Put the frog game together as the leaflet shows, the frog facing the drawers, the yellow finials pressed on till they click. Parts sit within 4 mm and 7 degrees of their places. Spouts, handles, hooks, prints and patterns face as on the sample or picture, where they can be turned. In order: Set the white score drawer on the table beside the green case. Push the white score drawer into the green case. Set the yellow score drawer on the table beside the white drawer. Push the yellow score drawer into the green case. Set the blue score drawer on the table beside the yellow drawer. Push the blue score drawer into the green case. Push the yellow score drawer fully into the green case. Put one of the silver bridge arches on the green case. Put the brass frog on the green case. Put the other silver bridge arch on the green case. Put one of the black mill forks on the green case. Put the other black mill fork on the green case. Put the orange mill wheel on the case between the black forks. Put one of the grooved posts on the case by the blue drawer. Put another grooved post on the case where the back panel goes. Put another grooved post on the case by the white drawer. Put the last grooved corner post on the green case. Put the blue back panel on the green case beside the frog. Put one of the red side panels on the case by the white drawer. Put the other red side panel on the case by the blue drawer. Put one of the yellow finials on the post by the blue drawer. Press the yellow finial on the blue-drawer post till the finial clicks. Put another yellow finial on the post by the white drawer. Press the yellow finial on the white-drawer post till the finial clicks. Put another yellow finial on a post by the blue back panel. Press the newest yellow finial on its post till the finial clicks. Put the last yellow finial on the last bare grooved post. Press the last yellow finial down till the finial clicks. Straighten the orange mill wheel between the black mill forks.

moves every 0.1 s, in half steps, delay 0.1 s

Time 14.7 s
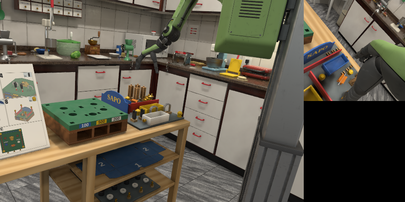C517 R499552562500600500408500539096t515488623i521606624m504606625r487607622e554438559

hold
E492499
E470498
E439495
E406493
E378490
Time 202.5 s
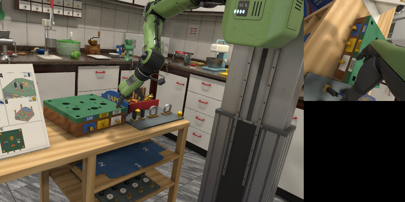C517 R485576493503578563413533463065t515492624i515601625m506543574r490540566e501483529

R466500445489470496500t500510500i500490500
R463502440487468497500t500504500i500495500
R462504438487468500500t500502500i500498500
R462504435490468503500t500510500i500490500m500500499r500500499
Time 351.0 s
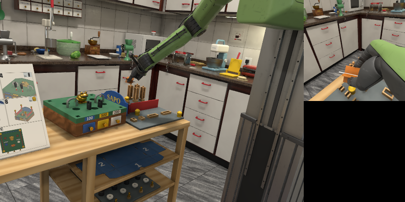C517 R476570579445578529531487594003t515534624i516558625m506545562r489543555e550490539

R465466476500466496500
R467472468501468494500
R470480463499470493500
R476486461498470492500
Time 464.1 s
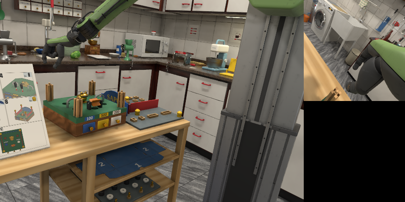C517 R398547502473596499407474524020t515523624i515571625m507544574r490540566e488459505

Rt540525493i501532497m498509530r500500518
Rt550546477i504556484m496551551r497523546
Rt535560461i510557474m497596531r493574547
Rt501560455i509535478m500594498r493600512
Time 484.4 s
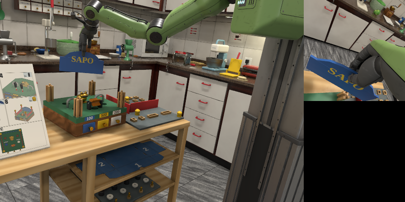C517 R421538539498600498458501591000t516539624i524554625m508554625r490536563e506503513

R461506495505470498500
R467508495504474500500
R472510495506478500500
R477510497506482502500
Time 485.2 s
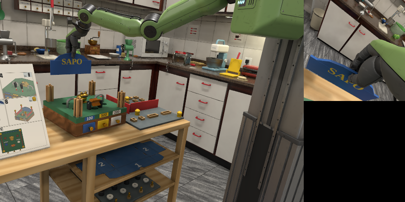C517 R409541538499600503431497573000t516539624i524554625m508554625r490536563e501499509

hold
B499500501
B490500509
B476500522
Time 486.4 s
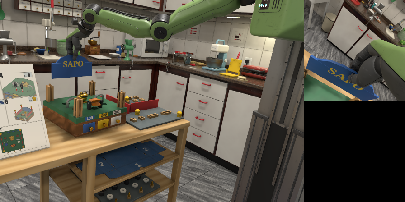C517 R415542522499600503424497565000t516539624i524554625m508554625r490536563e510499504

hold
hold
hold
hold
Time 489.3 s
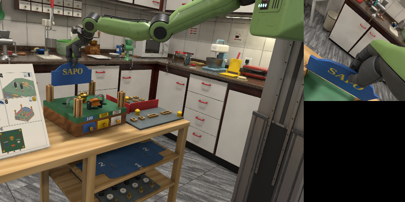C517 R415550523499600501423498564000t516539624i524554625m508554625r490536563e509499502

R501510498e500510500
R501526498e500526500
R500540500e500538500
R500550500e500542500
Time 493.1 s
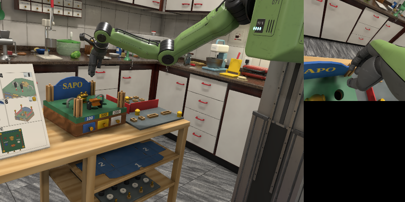C517 R437559529489599497478500598017t515531625i524563625m506563625r490540566e521524514

R548516512501534510500
R550516513502534508500
R551516511504534509500
R551516511505532512500
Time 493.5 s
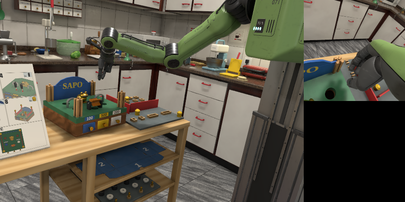C517 R447562531481598502504498600017t515531625i524563625m506563625r490540566e527527518

R551514511505532512500
R551514511506532510500
R549514511506528510500
R544512508506524510500
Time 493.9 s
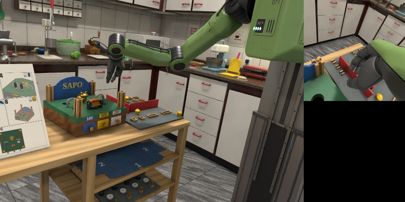C517 R457565534474596512528496596017t515531625i524563625m506563625r490540566e534530522

R537510507506522510500
R530508507505518507500
R519506503
R506502501
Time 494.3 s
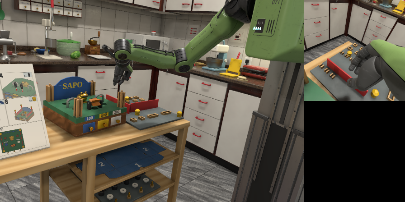C517 R466568536470593520543495590017t515531625i524563625m506563625r490540566e539531525

R500500500500500500500
hold
B501500500
B510500505
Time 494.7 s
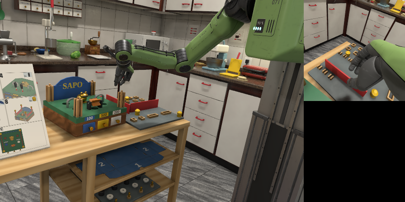C517 R466568537470593521544494589017t515531625i524563625m506563625r490540566e540531525

B524500514
B535501519
B536501519
B527500512
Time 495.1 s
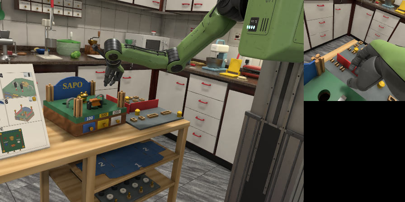C517 R452568525469593519540494592017t515531625i524563625m506563625r490540566e529531519

B512500501
B503500486
B502500470
R502500501 B506500454
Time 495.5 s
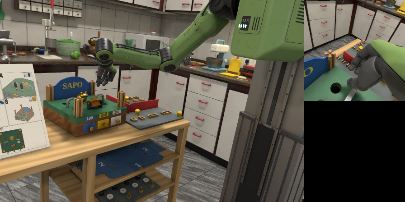C517 R449568525469593520541494591017t515531625i524563625m506563625r490540566e521531515

B509499444
B510499442
R502500501500502500500 B508499448
B505500462
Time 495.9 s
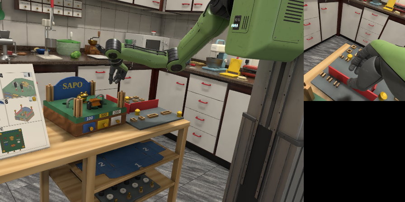C517 R461568546473593525556494583017t515531625i524563625m506563625r490540566e531531525

R503498499500500500500 B503500481
hold
R497498497
R499498497
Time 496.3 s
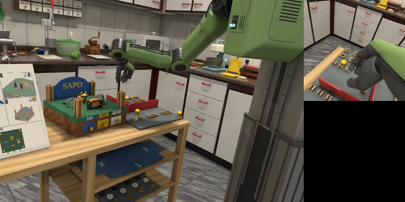C517 R466568553474593526560494580017t515531625i524563625m506563625r490540566e536531528

hold
R502500501
hold
hold
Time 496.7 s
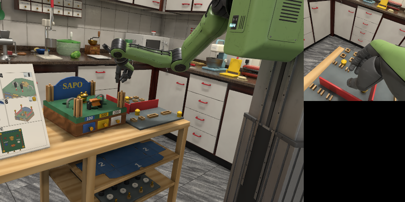C517 R466568553474593526560494580017t515531625i524563625m506563625r490540566e536531528

hold
hold
R499514502496506494500
R497528503491512489500
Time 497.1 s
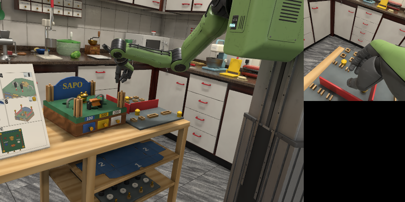C517 R466568553475593526560494580017t515531625i524563625m506563625r490540566e536531528

R494534504488514486500
R494536504488516486500
R497540503489514490500
R498544499490512492500
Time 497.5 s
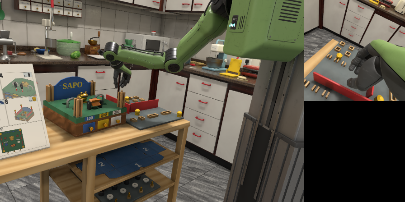C517 R466576554487597519568495573017t515531625i524563625m506563625r490540566e529532523

R500546500492506498500
R500544500496502501500
R500528500
hold
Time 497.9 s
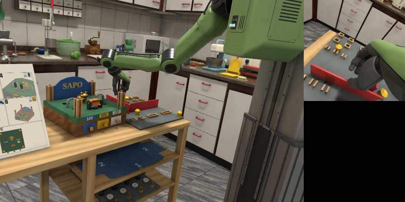C517 R466586553490598515571497570017t515531625i524563625m506563625r490540566e525533519

hold
hold
hold
R500520500499500502500
R499540502497498503500
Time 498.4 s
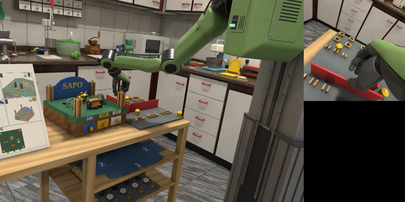C517 R466586553489598515571497570017t515531625i524563625m506563625r490540566e525533519

R500544500
R500534500497500501500
R500518500
hold
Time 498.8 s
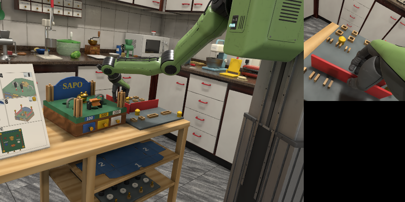C517 R466595554488598512571500571017t515531625i524563625m506563625r490540566e525534517

R500500500500500500500
hold
Rt500505500i500496500m500496500
Rt500506500i500495500m500495500
Rt500506500i500495500m500495500
Rt500506500i500495500m500495500
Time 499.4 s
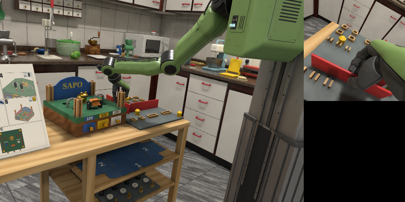C517 R466595554488598512571500571010t515534625i524560625m506560625r490540566e525534516

Rt500505500i500495500m500495500
Ri500495500m500495500
Rt501506498i499498499m500498499
Rt502515495i498496498m499496497r500501498
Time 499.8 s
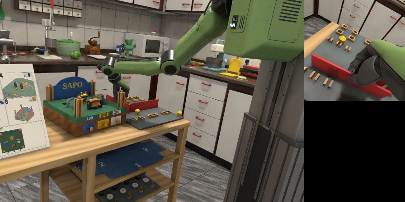C517 R466595554487598512571500571003t515538626i524555626m507555626r490540566e525534516

Rt502522491i498492496m499493495r500500497
Rt502522491i498490496m499491495r500500497
Ri498489496m499490495r500500497
Rr500500497
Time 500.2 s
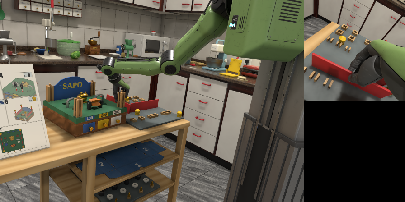C517 R466595554488598512571500571000t515540624i524556625m506556625r490540563e525534516

Rm500490495r500500497
Rr500500497
hold
Rr500498502
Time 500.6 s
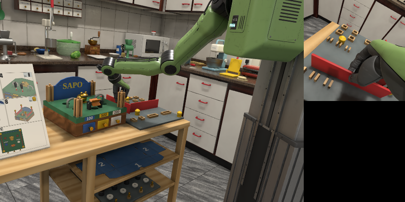C517 R466595554488598512571500570000t515540624i524555626m507556625r490540559e525534516

hold
hold
Rr500498502
hold
Rr500498502
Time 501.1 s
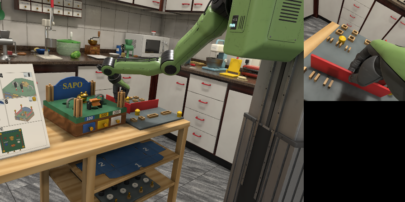C517 R466595554488598512571500571000t515540624i524555626m507556625r490537562e525534516

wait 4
R501496498
R501486498e500488500
R500472500e500472500
R500458500e500460500
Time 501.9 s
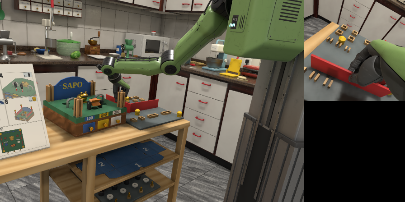C517 R466594554488598512571500571000t515540624i524555626m507556625r490536564e525533516

R502450501e501456503
R502444501e501454503
R500448500e501456503
R500454500e500458500
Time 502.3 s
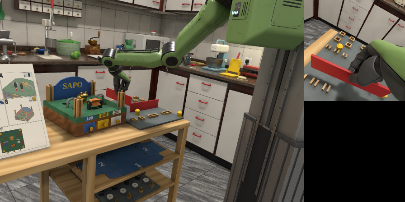C517 R466583554488598513571500570000t515540624i524555626m507556625r490536564e525524517

R501456498e500458500
R501456498e500456500
R502456501e500456500
R502456501e500456500
